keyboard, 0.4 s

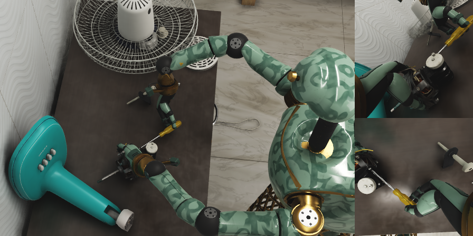R 29 1568 884, 39 51 -77, -35 85 38, 10, tips 12 26 104, 17 49 106, 3 49 105. L -88 1567 762, -12 99 12, 61 17 -78, 71, tips 3 1 103, 18 -84 106, 3 -81 105. Camera 1615, 3 86 50, 100 -3 0

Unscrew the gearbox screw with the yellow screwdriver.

R> d1 r2 s1 i29 j22 x10 L> s1 x15
